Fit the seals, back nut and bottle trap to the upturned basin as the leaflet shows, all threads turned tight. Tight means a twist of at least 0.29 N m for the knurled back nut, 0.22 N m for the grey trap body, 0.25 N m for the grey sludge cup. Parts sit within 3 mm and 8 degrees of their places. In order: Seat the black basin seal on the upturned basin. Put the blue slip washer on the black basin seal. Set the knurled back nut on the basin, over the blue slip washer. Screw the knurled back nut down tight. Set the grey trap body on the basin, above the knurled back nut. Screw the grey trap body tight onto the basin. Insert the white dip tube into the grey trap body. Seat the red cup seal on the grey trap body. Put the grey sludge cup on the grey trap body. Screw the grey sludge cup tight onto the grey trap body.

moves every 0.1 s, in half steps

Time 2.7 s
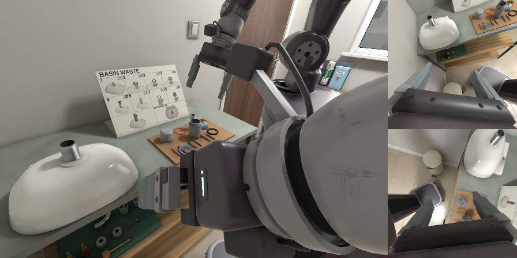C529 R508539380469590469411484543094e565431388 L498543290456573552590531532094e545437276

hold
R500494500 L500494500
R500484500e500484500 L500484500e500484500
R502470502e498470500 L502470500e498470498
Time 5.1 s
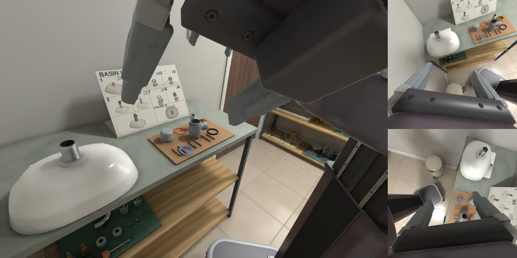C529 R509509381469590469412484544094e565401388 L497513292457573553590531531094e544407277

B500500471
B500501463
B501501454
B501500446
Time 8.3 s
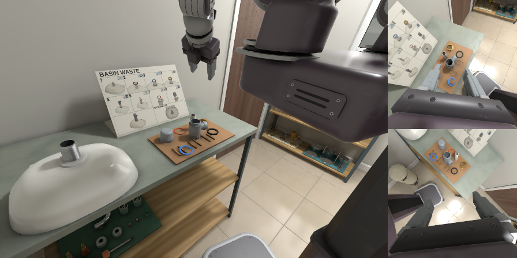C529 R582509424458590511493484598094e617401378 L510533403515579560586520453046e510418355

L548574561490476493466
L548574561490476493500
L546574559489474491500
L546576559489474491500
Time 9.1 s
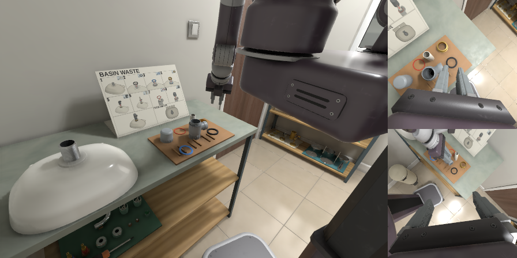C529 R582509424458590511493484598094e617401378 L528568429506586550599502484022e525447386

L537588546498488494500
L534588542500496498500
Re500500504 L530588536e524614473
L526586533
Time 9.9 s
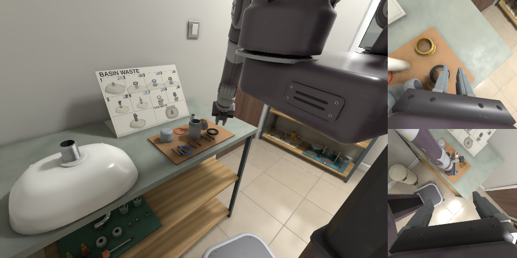C529 R582509424458590511493484599094e617401379 L538598442506587549599500488022e533485383

Le500506494
hold
hold
hold
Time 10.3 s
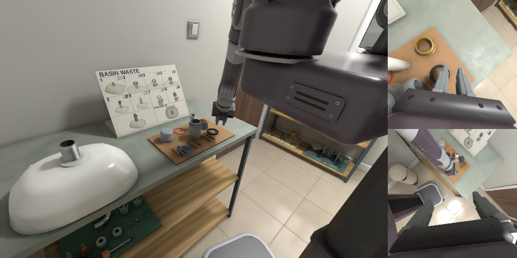C529 R582509424458590511493484599094e617401379 L538598442506587549599500487022e533485382

L496518498
L492536496
L492540496
L496534496
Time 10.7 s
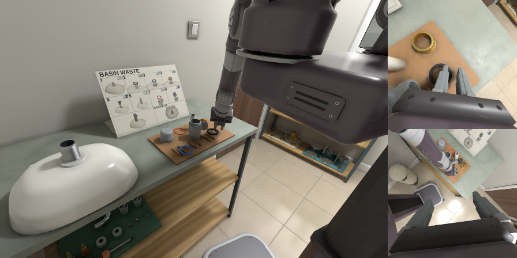C529 R582509424458590511493484598094e617401379 L536605441506587549599500487022e533491383

L498520496
hold
L500498498
hold
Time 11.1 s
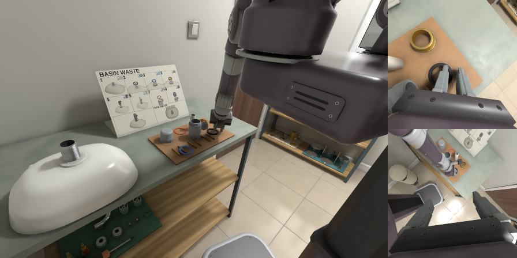C529 R582509424458590511493484599094e617401379 L536607441506587549599500487022e533494383

hold
hold
hold
L500496496
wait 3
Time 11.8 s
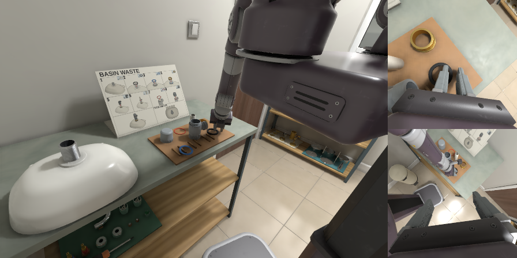C529 R582509424458590511493484599094e617401379 L536606441506587549599500487022e533494383

L500500498
L500504498
L500504500
L500504498
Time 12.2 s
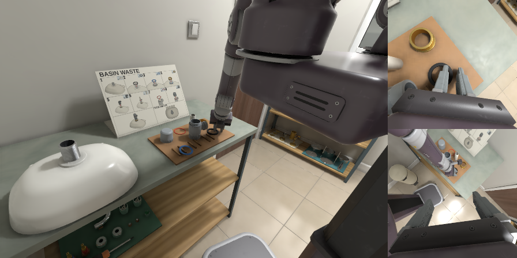C529 R582509424458590511493484599094e617401379 L536607441506587549599500487022e533494383

L500504498
L500506498
hold
L500498498
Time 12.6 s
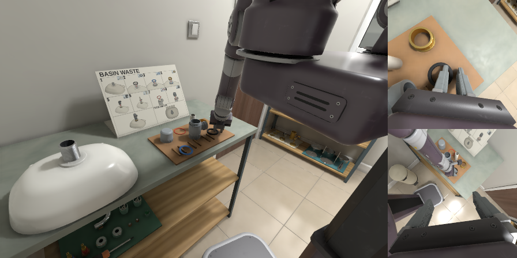C529 R582509423458590511493484598094e617401379 L536608441506587550599500487022e533495383

hold
hold
hold
hold
hold
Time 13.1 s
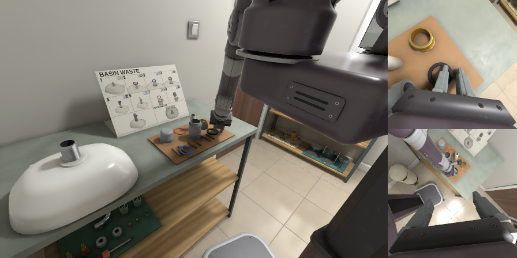C529 R582509424458590511493484599094e617401379 L536608441506587549599500487022e533495383

L500498498500500500478
hold
hold
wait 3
L500486498
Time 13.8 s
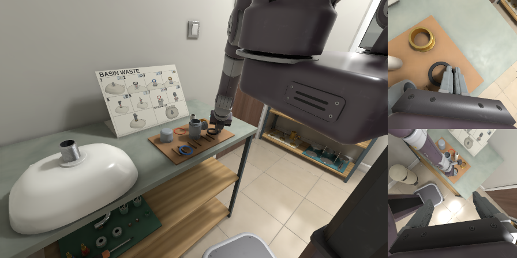C529 R582509424458590511493484599094e617401379 L536608441506587549599500487007e533495383

L500470498502502500500
L500458498500518500500
L502452496500538500500
L499448490500550500500
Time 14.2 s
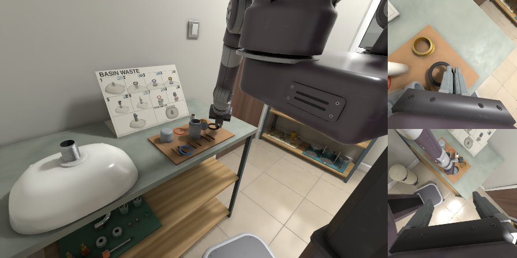C529 R583509424457590511493484599094e617401379 L536600441513586549597500474007e530486385

L495444486500554500500
L491444480498554500500
L489446477498556500500
L484450473500556500500
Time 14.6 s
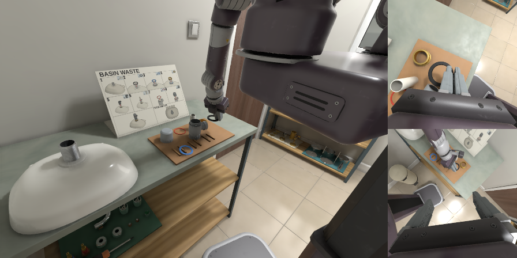C529 R582509424458590511493484599094e617401379 L535588438530587540579501438007e521473391

L480452469500556500500
L476456465498556500500
L474460463498554500500
L470462462498554500500
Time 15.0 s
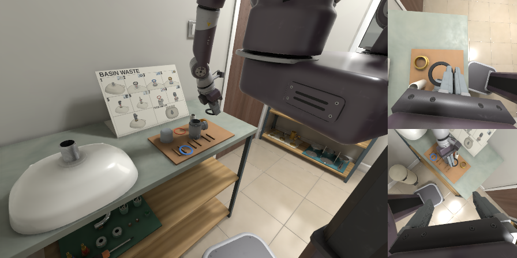C529 R582509424458590511493484599094e617401379 L530579431543587525548501412007e512464393

L468464460498556500500
L466468458498556500500
L463470456498556500500
L461474456498554500500
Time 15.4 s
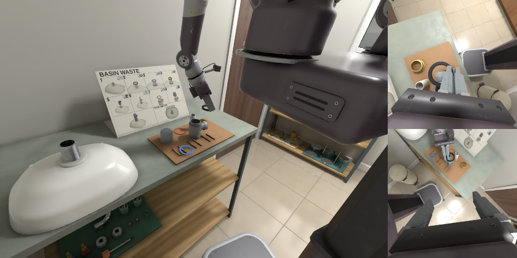C529 R582509424458590511493484598094e617401379 L522571422550587505509501400007e505458393

L459476456498554500500
L459476456498556500500
L457476456498556502500
L455480457500556502500
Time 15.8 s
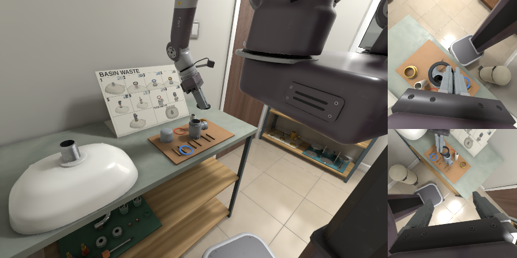C529 R582509424458590511493484598094e617401379 L513566413548587485469500405007e501456392

L455482457500556502500
L453482457498556502500e488490505
Re498496504 L453484457498554502500e489486511
L451486457498556500500e490490505
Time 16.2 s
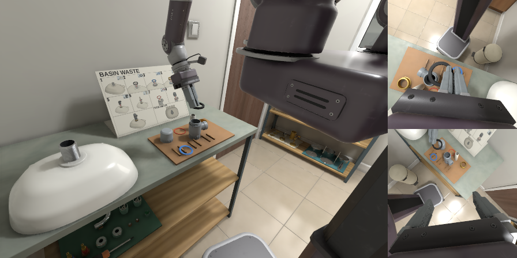C529 R582509424458590511493484598094e617401379 L503563404537587467434501425007e499453392

L454488461498552500500e496494498
L473490476500532502500e500496498
L491496490500512502500e500498500
Le500502502
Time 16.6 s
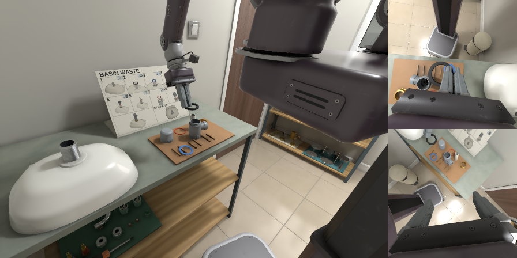C529 R582509423458590511493484598094e617401379 L497561399528587459418500443007e498452392

hold
hold
hold
L479494481500524500500
